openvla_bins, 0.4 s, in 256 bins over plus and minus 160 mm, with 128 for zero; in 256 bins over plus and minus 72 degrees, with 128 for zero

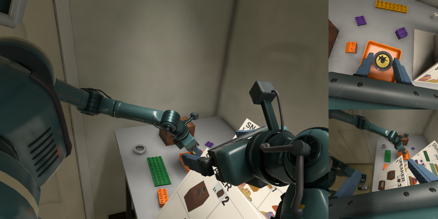R 95 69 435, -33 6 94, 89 -31 33, 110. L 131 165 971, 53 60 60, 39 45 -80, 46. Base. Camera 672, 6 -88 -47

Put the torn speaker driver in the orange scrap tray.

128 128 128 128 128 128 255 126 143 136 129 128 128 82 128 128 128
